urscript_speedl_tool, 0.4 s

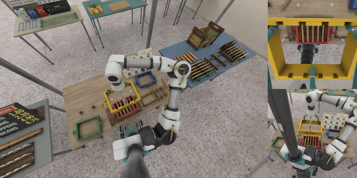R -104 658 269, 0 100 0, 100 0 -6, 175, tips 0 -103 196, 88 51 196, -73 43 201. Base. Camera 1053, 0 90 44, 100 0 0

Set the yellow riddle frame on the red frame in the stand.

speedl(in_tool([-0.002, 0.003, 0.039, -0.02, -0.02, -0.02]), a=5)
rq_move(0)
set_thumb([0.000, 0.005, 0.000])
set_index([0.004, -0.003, -0.002])
set_middle([0.000, -0.002, 0.000])
set_base([0.000, 0.000, 0.000])
